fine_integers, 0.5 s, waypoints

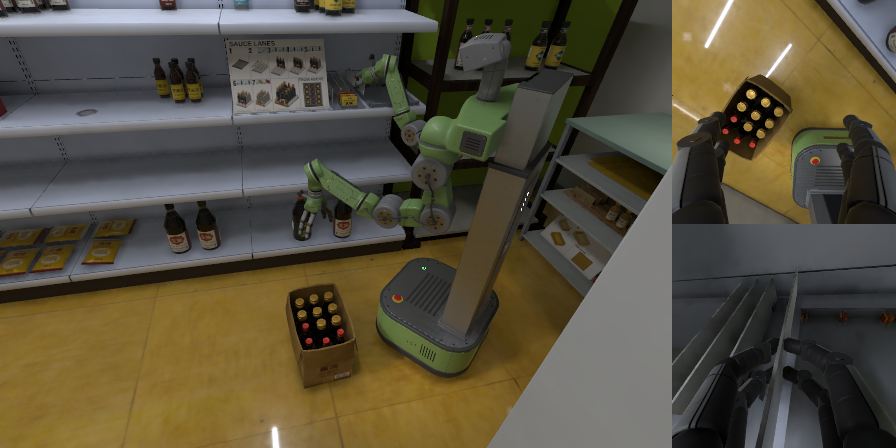R 738 -334 977, 79 -34 -51, -46 -88 -12, 0, tips 18 -9 147, 18 6 145, -18 4 145, -18 -11 147. L 485 288 587, 0 0 -100, -1 -100 0, 126, tips 19 74 147, 18 -74 147, -18 -74 147, -18 74 147. Base. Camera -295 1176 1489, 48 -63 -60, -78 -62 3
73774,-33421,97696,25238,-7111,14699,0,1841,-899,14711,1842,628,14457,-1842,397,14490,-1842,-1135,14726,48472,28835,58684,-31405,80,15,12610,1867,7435,14676,1842,-7360,14719,-1842,-7389,14685,-1842,7352,14683,0,0,0

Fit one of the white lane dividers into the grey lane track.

58089,-44193,97879,25409,-7037,14108,16,1838,-173,14411,1842,-306,13986,-1842,-286,14229,-1842,-65,14314,48454,28802,58714,-31409,81,0,12610,1867,7509,14681,1842,-7369,14712,-1842,-7398,14679,-1842,7361,14677,11,-3,3
